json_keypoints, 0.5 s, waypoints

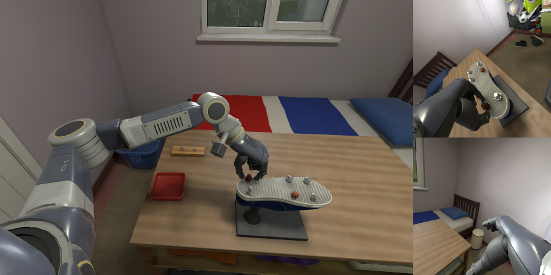R 302 -501 374, 61 8 -79, 60 -70 39, 96, tips 15 -12 123, 21 106 124, 4 106 125, -13 107 122, -28 104 102. L 497 52 195, 0 0 -100, -22 98 0, 13, tips 14 -27 124, 15 -67 126, 7 -43 74, -10 -40 66, -21 -39 60. Base. Head 22 39. Camera 112 31 637, 72 29 -63, 37 -93 0
{"right": {"points": [228.5, -510.8, 468.6, 267.1, -460.8, 351.2, 336.4, -541.9, 396.7], "thumb": [14.9, -12.0, 123.1], "index": [21.1, 105.6, 124.2], "middle": [3.9, 106.3, 125.3], "ring": [-12.5, 106.7, 121.6], "little": [-28.1, 104.4, 102.2]}, "left": {"points": [496.6, 52.2, 315.1, 492.9, 68.2, 195.1, 500.1, 35.7, 195.1], "thumb": [14.4, -27.0, 123.9], "index": [15.1, -67.3, 125.7], "middle": [6.5, -43.1, 73.7], "ring": [-9.8, -40.4, 66.0], "little": [-21.2, -39.0, 59.7]}, "base": [0.0, 0.0, 0.000], "head": [0.378, 0.683]}

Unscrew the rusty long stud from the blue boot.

{"right": {"points": [228.9, -511.7, 467.8, 267.5, -461.7, 350.5, 336.8, -542.7, 396.1]}, "left": {"points": [496.9, 50.9, 313.7, 502.7, 65.9, 193.6, 489.8, 35.1, 193.8], "thumb": [14.3, -27.3, 123.8], "index": [15.0, -66.9, 125.6], "middle": [6.5, -43.2, 73.9], "ring": [-9.9, -40.5, 66.3], "little": [-21.0, -38.9, 59.7]}}
